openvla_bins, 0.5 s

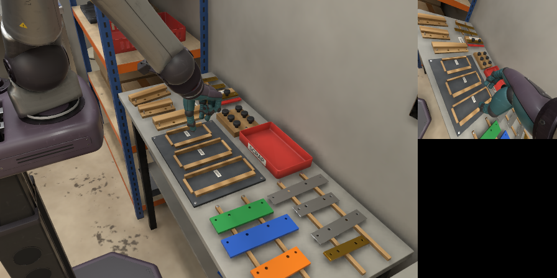R -26 -46 881, 0 79 61, 48 -53 70, 43, tips 15 18 124, 23 76 125, 6 77 125, -10 40 66, -22 39 59. Base. Camera 1552, 0 -79 -61

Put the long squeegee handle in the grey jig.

105 103 213 128 74 86 120 128 128 128 128 128 128 128 128 128 128 128 128 128 128 128 128 128 128
